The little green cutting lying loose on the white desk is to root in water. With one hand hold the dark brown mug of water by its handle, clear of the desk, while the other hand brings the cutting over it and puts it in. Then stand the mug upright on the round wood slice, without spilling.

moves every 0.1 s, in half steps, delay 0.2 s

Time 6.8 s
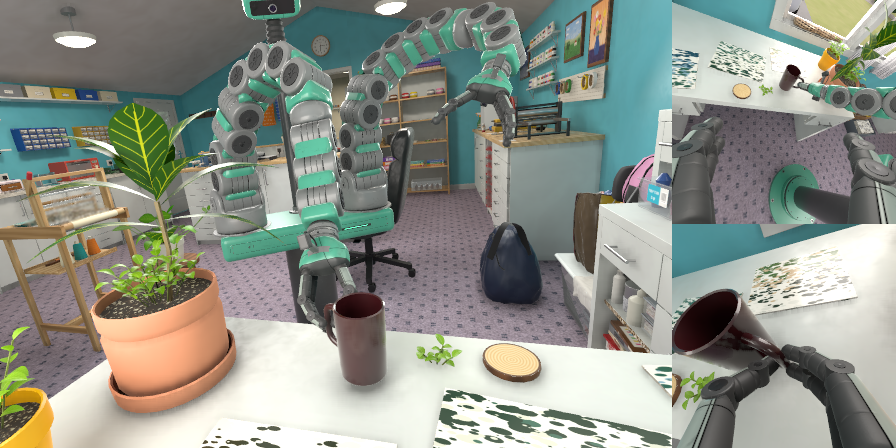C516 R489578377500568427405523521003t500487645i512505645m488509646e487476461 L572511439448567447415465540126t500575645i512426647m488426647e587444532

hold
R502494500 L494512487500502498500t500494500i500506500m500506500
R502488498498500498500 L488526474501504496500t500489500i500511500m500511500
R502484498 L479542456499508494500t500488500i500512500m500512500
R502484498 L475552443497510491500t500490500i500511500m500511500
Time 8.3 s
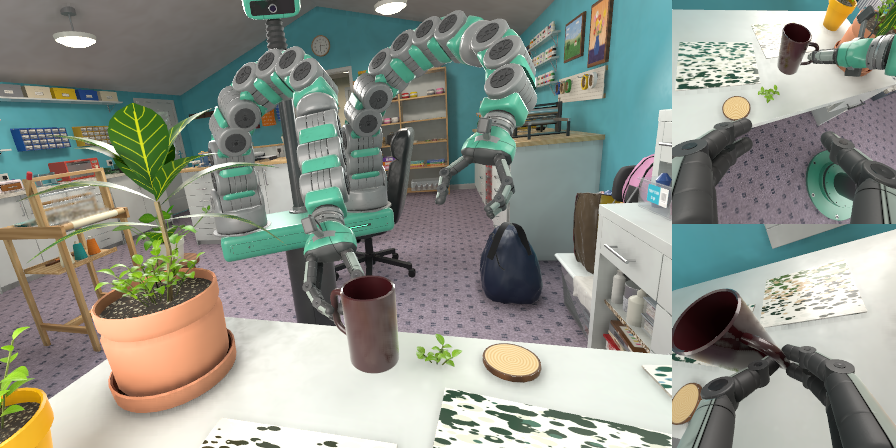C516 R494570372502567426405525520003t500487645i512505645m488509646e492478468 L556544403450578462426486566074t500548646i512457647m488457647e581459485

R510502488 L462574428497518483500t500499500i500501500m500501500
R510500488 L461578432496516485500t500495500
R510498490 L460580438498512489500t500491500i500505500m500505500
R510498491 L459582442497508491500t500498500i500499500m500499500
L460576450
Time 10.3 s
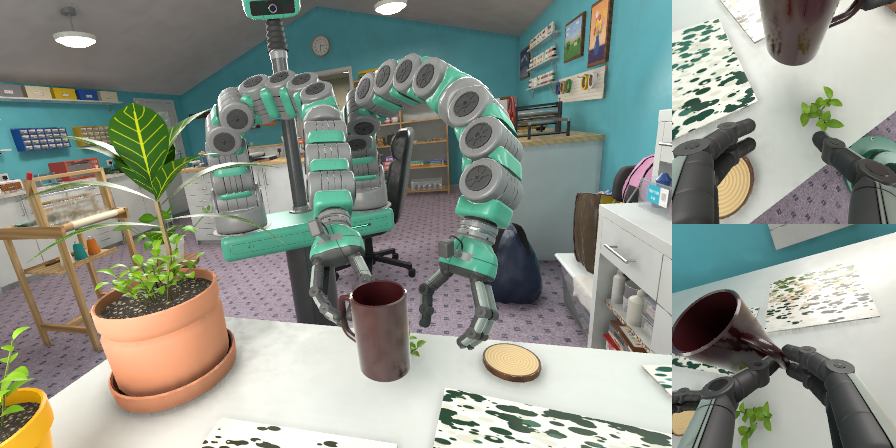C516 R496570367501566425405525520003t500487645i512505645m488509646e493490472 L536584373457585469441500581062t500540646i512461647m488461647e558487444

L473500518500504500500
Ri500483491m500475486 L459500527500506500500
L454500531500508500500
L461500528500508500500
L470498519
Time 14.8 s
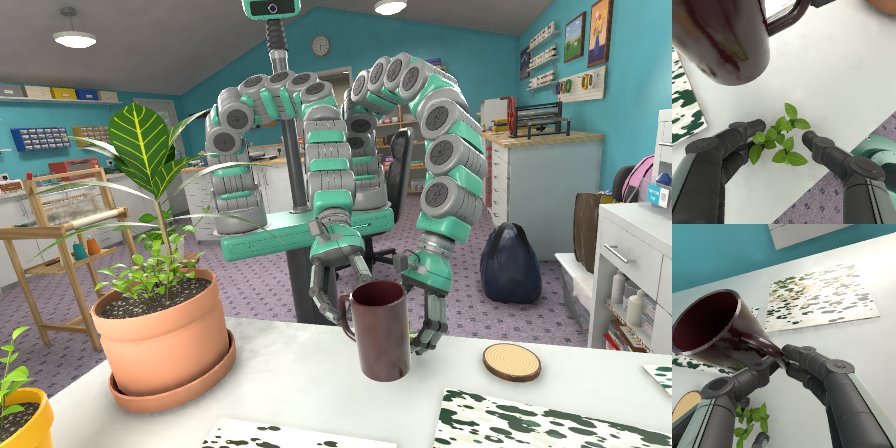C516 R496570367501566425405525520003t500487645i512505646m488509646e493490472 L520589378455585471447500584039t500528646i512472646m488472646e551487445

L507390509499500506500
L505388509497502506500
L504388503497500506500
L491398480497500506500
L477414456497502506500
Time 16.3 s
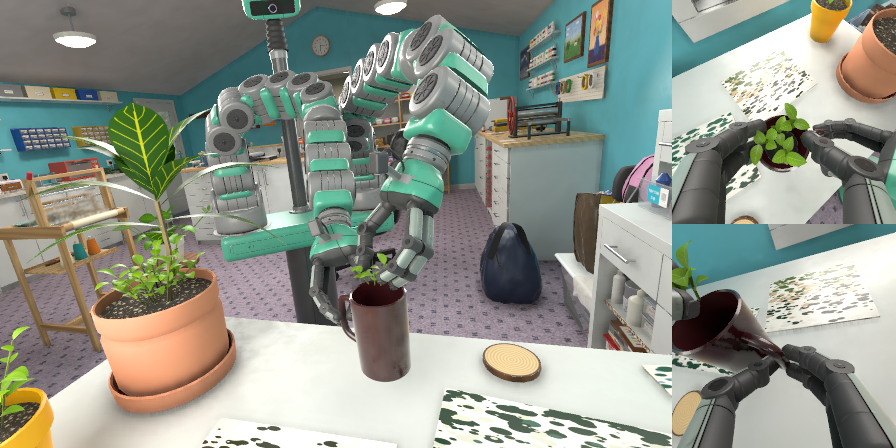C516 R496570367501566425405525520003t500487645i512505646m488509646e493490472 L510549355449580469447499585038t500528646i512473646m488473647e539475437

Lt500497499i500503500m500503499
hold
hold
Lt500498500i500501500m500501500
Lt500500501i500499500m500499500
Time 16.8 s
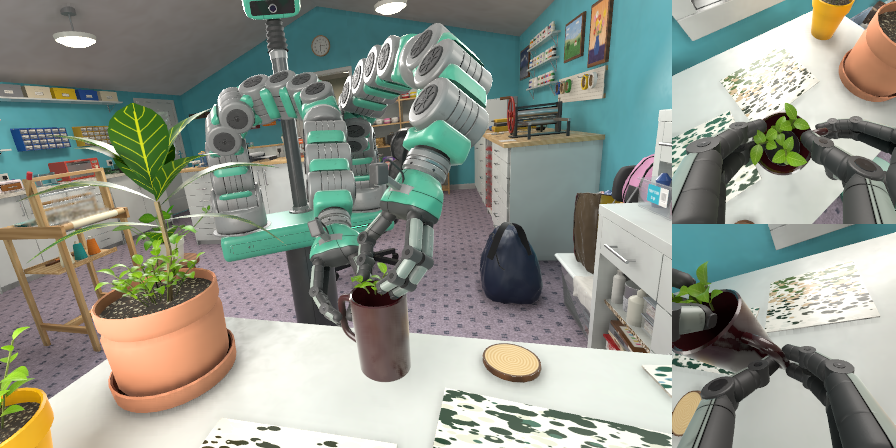C516 R496570367501566425405525520003t500487645i512505646m488509646e493490472 L509551355449580468447500585037t500527645i512473646m488473646e539476437

Lt500501500m500498500
Lt500502500i500498500m500498500
Lt500503499i500497499m500497500
Lt500503500i500496500m500497500
Lt500507500i500492500m500493500
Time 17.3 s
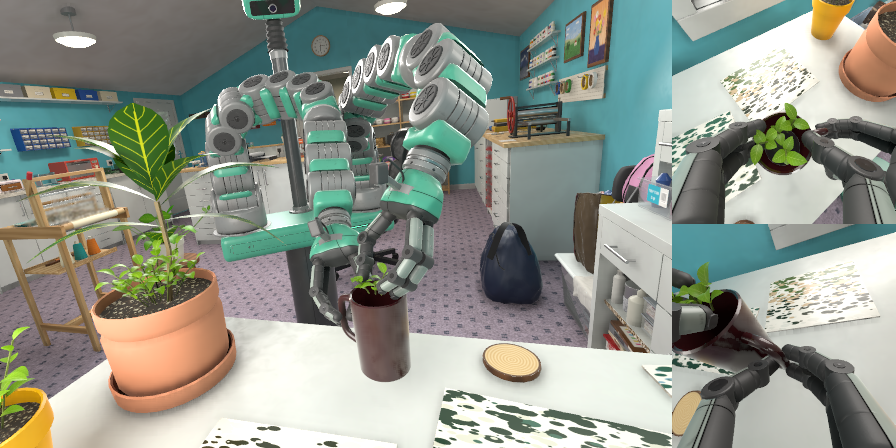C516 R496570367501566425405525520003t500487645i512505646m488509646e493490472 L510551355449580468447500585040t500529646i512472647m488472647e539476437

Li500494500
Lt500505500i500496500
hold
hold
hold
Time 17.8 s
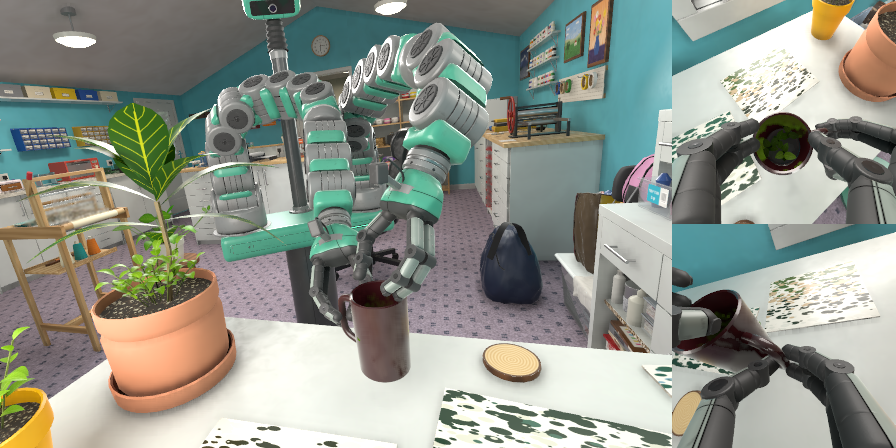C516 R496570367501566425405525520003t500487645i512505646m488509646e493490472 L510551355449580468447500585054t500536646i512465646m488465646e539476437

L502490502t500505500i500494500m500494500
L503474507t500511500i500489500m500489500
L513456517t500512500i500488500m500488500
L530442527t500508500m500492500
R510498500e503492494 L552444541
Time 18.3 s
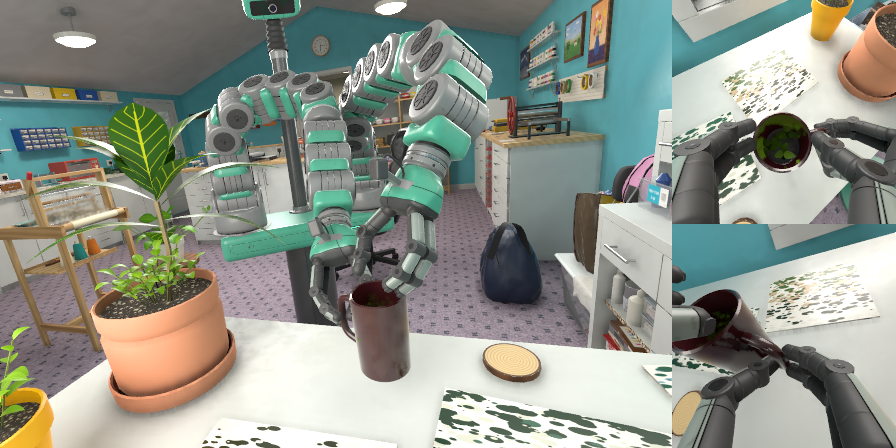C516 R496570367501566425405525521003t500487645i512505646m488509646e493490472 L510549356449580468447500585063t500541646i512460646m488460647e539474438

R520498501498496500500e506486491 L572460555
R534496502498490500500e505476485 L585472561
R542496501498486500500e504464474 L588480564
R549496500496480499500 L589480562
R551498501496476499500m500473484 L587480562
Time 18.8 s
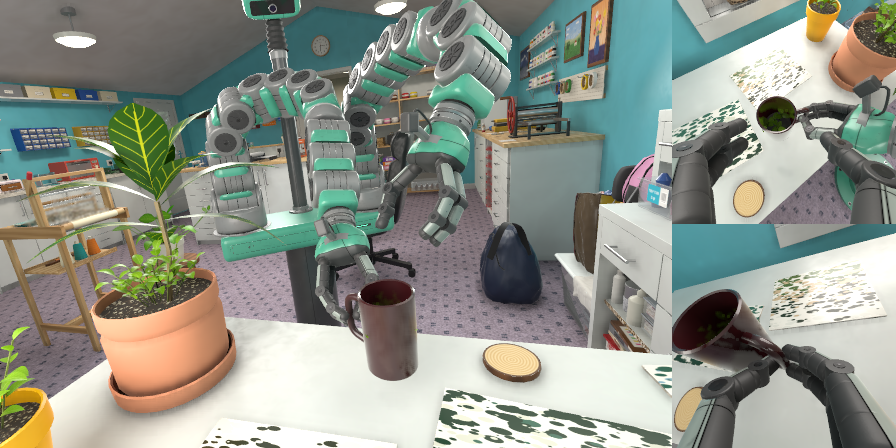C516 R500570367503566425405524518003t500487645i512505646m488509646e494488471 L524537367449580467446501584079t500549646i512452646m488452647e551463450

R553498499498472500500e482460448 L587484562
R555498497498470502500e478472452 L587484562
R557496498498470502500e473474447 L585482561
R557498498496470499500e469478444 L578482556
R562494496496470499500 L565486546
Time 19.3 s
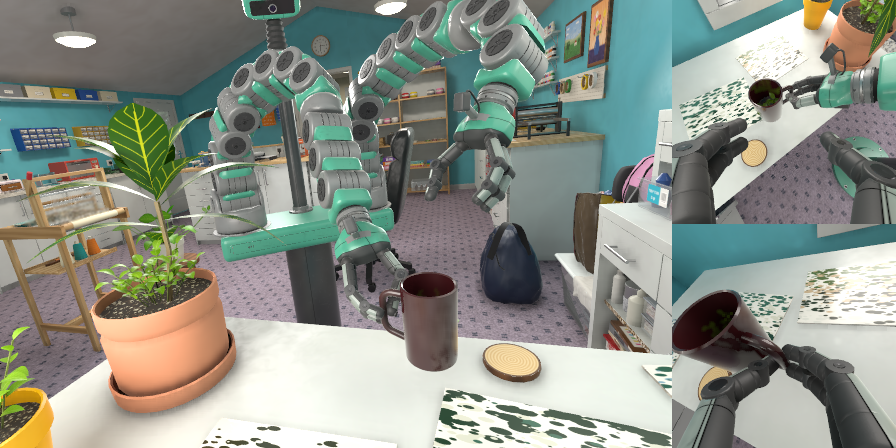C516 R513570367518566427403523497003t500487645i512505646m488509646e491477459 L547532383449580467446501584079t500549646i512452646m488452647e567458465

R571494498498470500500 L549492533
R577496501498476500500 L531496522
R576504507498486498500
R565518513 L504500503
R547530510
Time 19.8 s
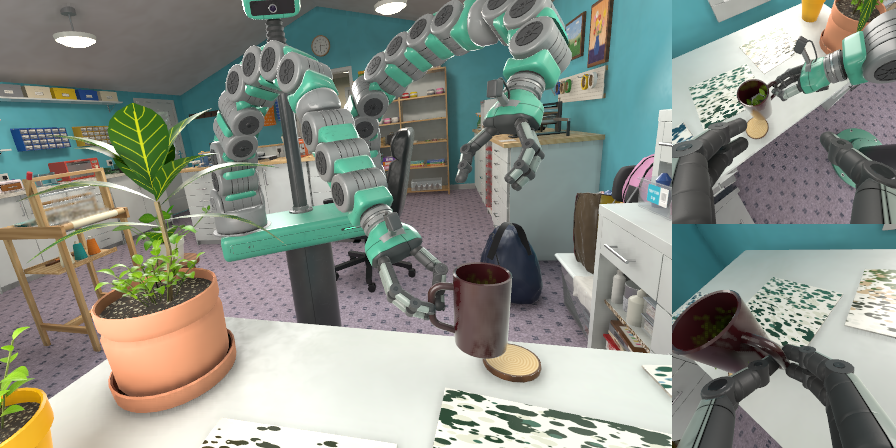C516 R530570366535565433406521472003t500487645i512505646m488509646e488476449 L562529394449580467447501585079t500549646i512452646m488452647e577456474

R528532505
R512530502
R504524501
R502518502
R502510502
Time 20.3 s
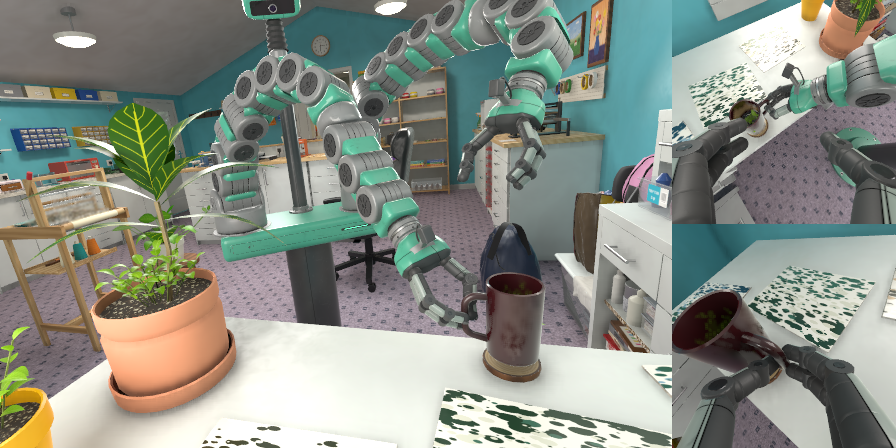C516 R541577368536565433407521470003t500487645i512505646m488509646e496484451 L562529394449580468447500585079t500549646i512452646m488452647e577456474

R500504500
R500500500
hold
hold
hold
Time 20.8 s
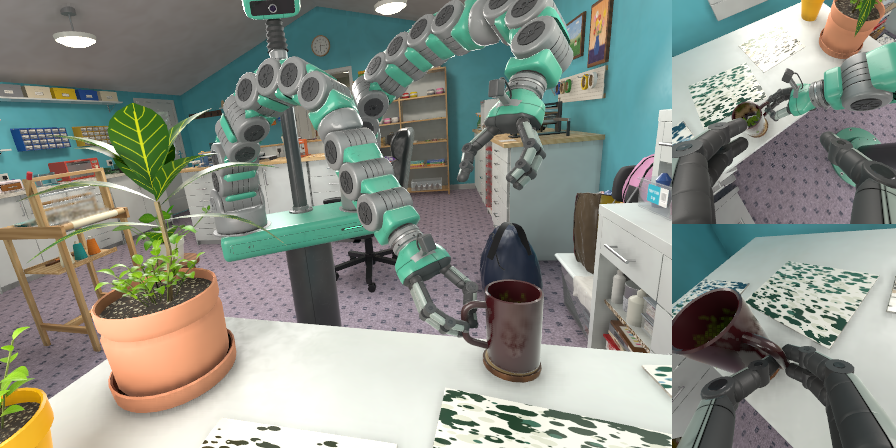C516 R541580368536565433407521470003t500488645i512505646m488509646e497486450 L562529394449580468447500585079t500549646i512452646m488452647e577456474

hold
hold
hold
R500502500502500500500t500514494i500490496m500485493
Rt500501500i500499500m500498500
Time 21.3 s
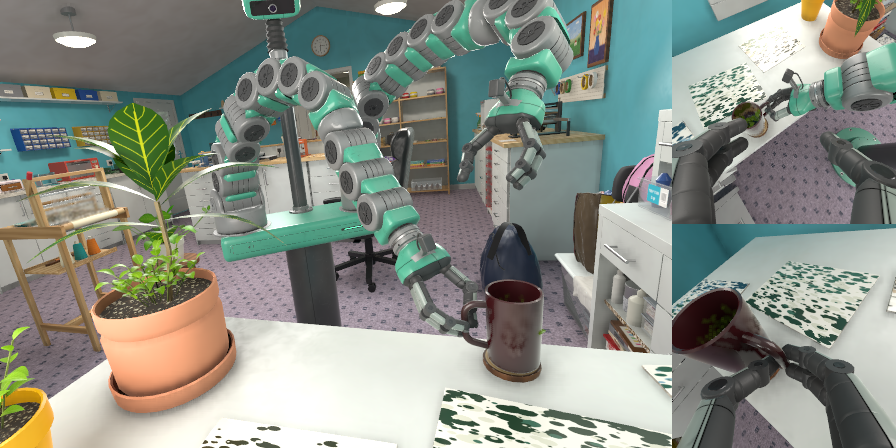C516 R541580369536565433407521470003t500488645i512505646m488509646e497486450 L562529394449580468447500585079t500549646i512452646m488452647e577456474

R500500500500500500500t500499500i500501500m500501500
R500502500t500499500i500501500m500502500
Rt500499499i500502499m500503499
Rt500498500i500502500m500503500
Rt500492500i500513500m500510501
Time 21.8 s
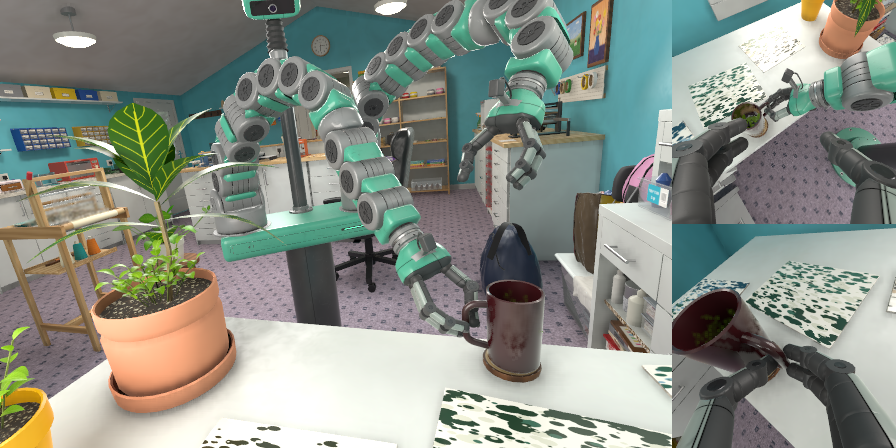C516 R541580369536565433407521470006t500485645i512507647m488510646e497486450 L562529394449580468447500585079t500549646i512452646m488452647e577456474

Rt500490500
Rt500494500i500510500
Rt500499500i500504500
R497496504t500503500
R494486513
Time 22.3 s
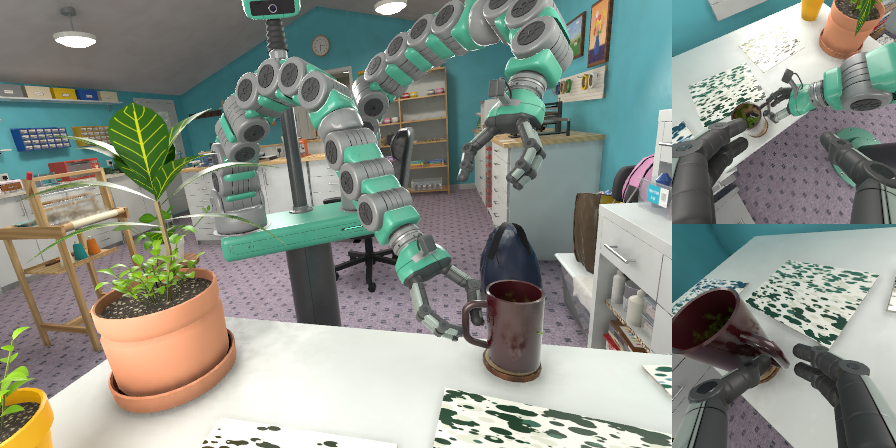C516 R541581369536565433407521470026t500476645i512519646m488519647e497486450 L562529394449580468447500585079t500549646i512452646m488452647e577456474

R485470528t500495500i500506500m500506499
R476454543t500488500i500512500m500512499
R470440554t500488500i500512500m500512500
R465426561
R467422563
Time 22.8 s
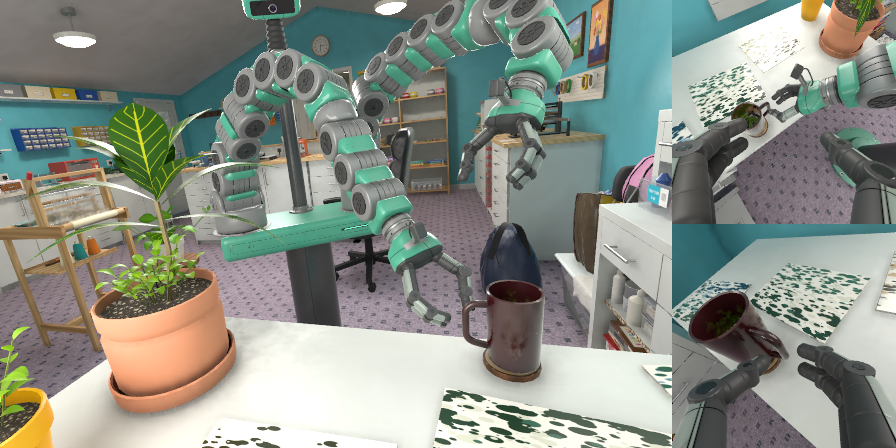C516 R538575374537565433407521470034t500474645i512524647m488525646e494479454 L562529394449580468447500585079t500549646i512452646m488452647e577456474

R468424557i500502500
R474434546
R480450533
R486470520
hold
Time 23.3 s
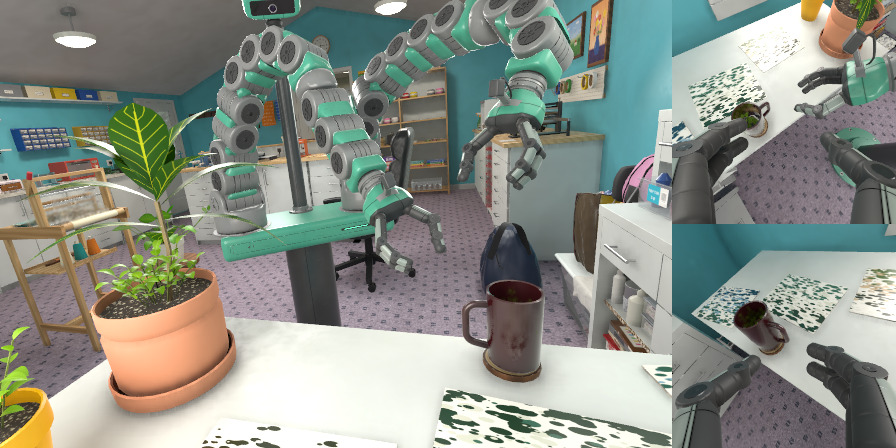C516 R530557389537565433407522470050t500466645i512533647m488533647e486462470 L562529394449580468447500585079t500549646i512452646m488452647e577456474

hold
R500500500
hold
hold
hold
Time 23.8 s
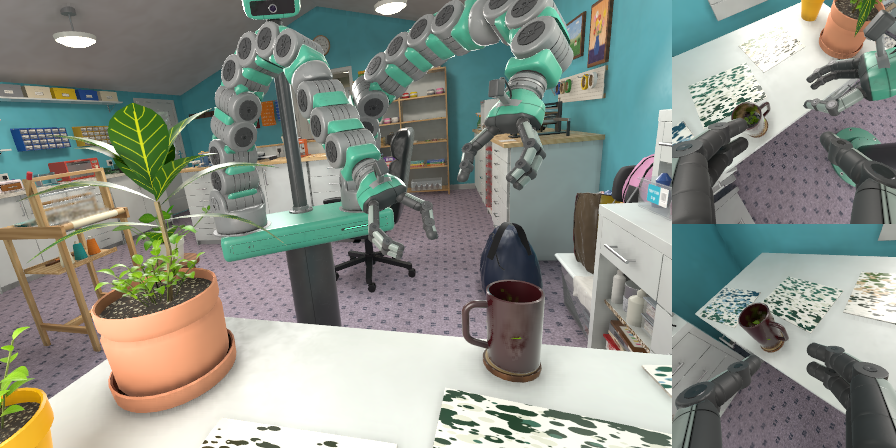C516 R529553392536565433407521470050t500466645i512533647m488533647e484458473 L562529394449580468447500585079t500549646i512452646m488452647e577456474

R498502500
hold
hold
hold
hold
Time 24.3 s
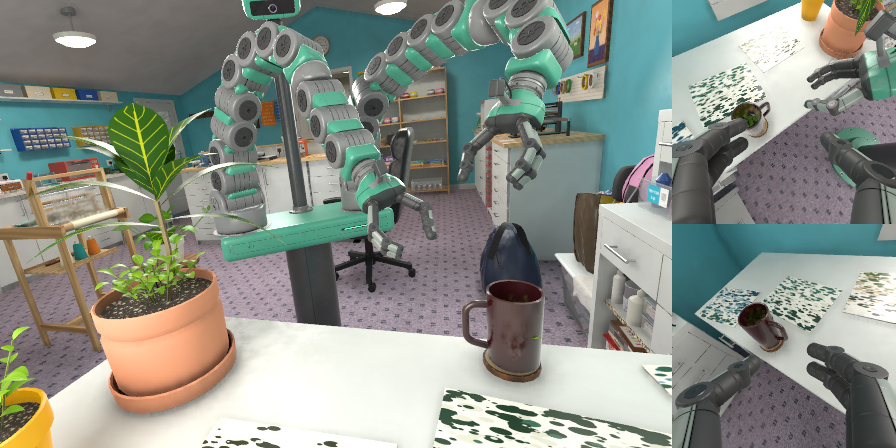C516 R528553392536565433407521470050t500466645i512533647m488533647e484458473 L562529394449580468447500585079t500549646i512452646m488452647e577456474

hold
hold
hold
hold
hold
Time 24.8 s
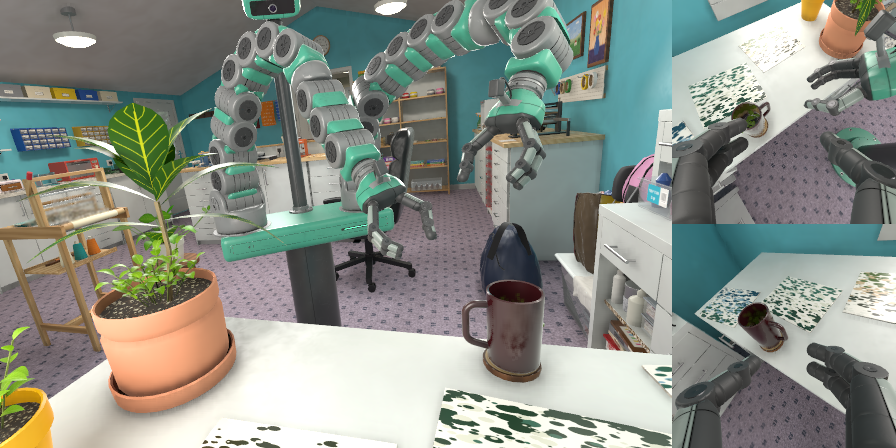C516 R528553392536565433407521470050t500466645i512533647m488533647e484458473 L562529394449580468447500585079t500549646i512452646m488452647e577456474

hold
hold
hold
hold
hold
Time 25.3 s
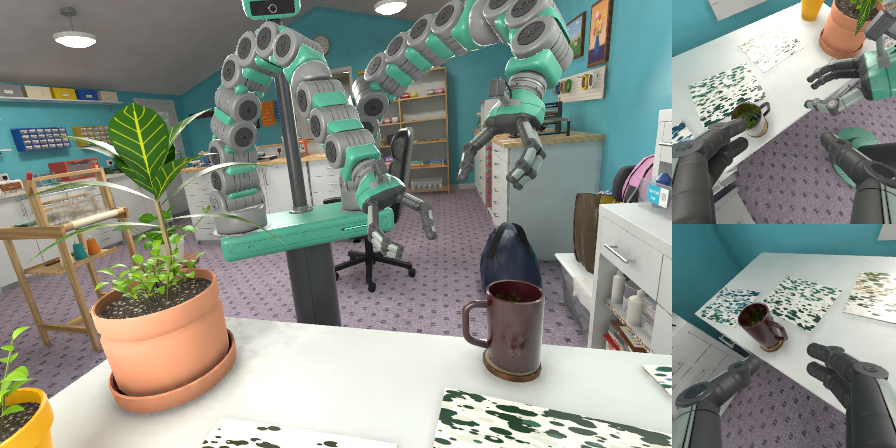C516 R528553392536565433407521470050t500466645i512533647m488533647e484458473 L562529394449580468447500585079t500549646i512452646m488452647e577456474

hold
hold
hold
